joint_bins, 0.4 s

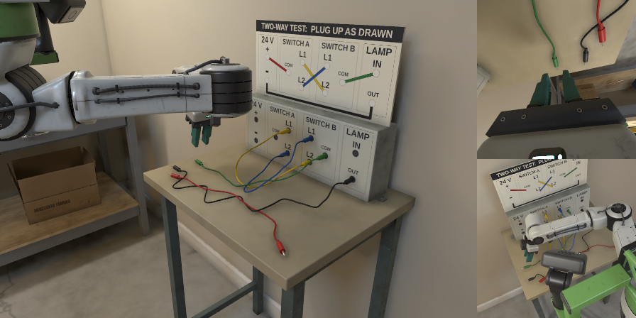R joints 31 89 -96 109 90 -65 -9, 839 211 90, 2 33 -95, -100 7 0, 26. Torso joints 409. Base. Camera 249 -712 499, 58 71 -40, 77 -63 -2

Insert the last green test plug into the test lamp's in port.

117 121 120 114 127 134 108 71 126 128 128 128
